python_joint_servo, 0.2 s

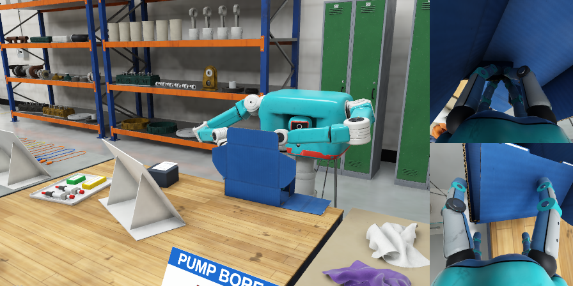R joints 31 57 -35 125 69 -55 99, 425 -150 866, 34 66 -67, 79 -59 -19, 126, tips 0 -74 123, 74 0 123, 0 72 123, -72 0 123. L joints 85 32 -79 94 -105 83 -23, 486 72 855, 20 5 -98, -21 -97 -9, 2, tips 0 8 122, 7 0 123, 0 -8 122, -7 0 122. Torso joints 389. Base. Camera 1826 673 1454, -80 -54 -26, -56 83 -2
right.servo_j([0.538, 0.987, -0.611, 2.183, 1.201, -0.952, 1.727])
right.gripper.move(0.126)
right.move_thumb(0.000, -0.074, 0.123)
right.move_index(0.074, 0.000, 0.123)
right.move_middle(0.000, 0.072, 0.123)
right.move_ring(-0.072, 0.000, 0.123)
left.servo_j([1.484, 0.563, -1.385, 1.637, -1.836, 1.448, -0.397])
left.gripper.move(0.002)
left.move_thumb(0.000, 0.008, 0.122)
left.move_index(0.007, 0.000, 0.123)
left.move_middle(0.000, -0.008, 0.122)
left.move_ring(-0.007, 0.000, 0.122)
torso.move(0.389)
base.move(0.000, 0.000, 0.000)

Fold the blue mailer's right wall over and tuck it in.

right.servo_j([0.565, 0.946, -0.649, 2.078, 1.336, -0.936, 1.563])
right.move_thumb(0.000, -0.072, 0.124)
right.move_index(0.072, 0.000, 0.124)
right.move_middle(0.000, 0.073, 0.123)
left.servo_j([1.464, 0.562, -1.392, 1.624, -1.838, 1.428, -0.411])
left.gripper.move(0.000)
left.move_thumb(0.000, -0.016, 0.103)
left.move_index(-0.028, 0.000, 0.089)
left.move_middle(0.000, 0.027, 0.089)
left.move_ring(0.027, 0.000, 0.090)
